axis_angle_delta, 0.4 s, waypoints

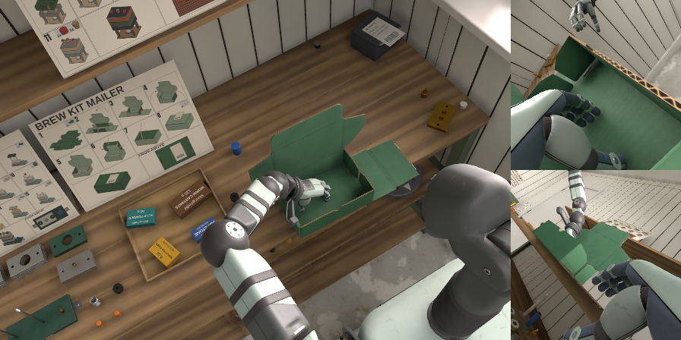R 347 -345 844, 53 58 -62, 42 46 78, 64, tips 12 1 104, 18 78 105, 3 78 105, -10 79 102. L 498 -35 865, 1 0 -100, 6 100 0, 57, tips 13 -6 105, 18 -76 105, 4 -75 105, -10 -79 103. Base. Camera 3 256 2030, 50 -15 -85, -48 -87 -13

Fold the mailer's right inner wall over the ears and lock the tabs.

right position: 0.5 0.1 -3.9; rotation: 0.35 -0.35 -0.87 1.8; gripper: 6.5; thumb: 0.0 0.0 0.0; index: 0.0 0.0 0.0; middle: 0.0 0.0 0.0; ring: 0.0 0.0 0.0
left position: -0.2 0.2 -1.1; rotation: 0.90 -0.11 -0.43 0.3; gripper: 6.0; thumb: 0.0 0.1 0.0; index: 0.0 -0.1 0.0; middle: 0.0 0.0 0.0; ring: 0.0 0.1 0.0
base: 0.0 0.0 0.0
